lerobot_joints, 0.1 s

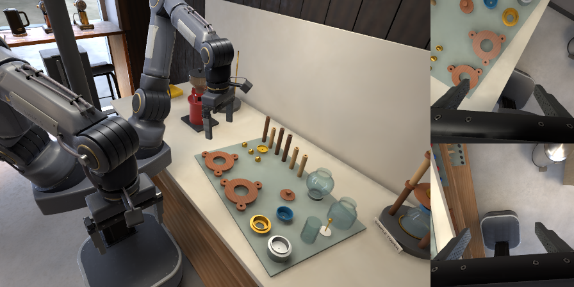R joints -33 38 -14 75 -11 76 25, 511 -58 318, 0 0 -100, 0 -100 0, 110. L joints -2 -9 -4 114 -24 71 24, 328 307 344, 9 3 -100, 35 -94 0, 110. Torso joints 580. Base. Camera 851 -121 781, -63 50 -60, 60 80 4
{"right_j1.pos": -33.0, "right_j2.pos": 38.2, "right_j3.pos": -13.7, "right_j4.pos": 74.8, "right_j5.pos": -10.5, "right_j6.pos": 75.6, "right_j7.pos": 24.9, "right_grip.pos": 100, "left_j1.pos": -1.8, "left_j2.pos": -9.3, "left_j3.pos": -3.7, "left_j4.pos": 113.9, "left_j5.pos": -23.6, "left_j6.pos": 70.7, "left_j7.pos": 24.4, "left_grip.pos": 100, "t1.pos": 579.8, "forward.pos": 0.0, "left.pos": 0.0, "turn_left.pos": 0.0}

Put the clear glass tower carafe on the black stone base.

{"right_j1.pos": -33.0, "right_j2.pos": 38.2, "right_j3.pos": -13.7, "right_j4.pos": 74.8, "right_j5.pos": -10.5, "right_j6.pos": 75.6, "right_j7.pos": 24.9, "right_grip.pos": 100, "left_j1.pos": 1.8, "left_j2.pos": -13.7, "left_j3.pos": -6.3, "left_j4.pos": 118.4, "left_j5.pos": -26.4, "left_j6.pos": 66.8, "left_j7.pos": 29.3, "left_grip.pos": 100, "t1.pos": 579.8, "forward.pos": 0.0, "left.pos": -0.1, "turn_left.pos": 0.0}
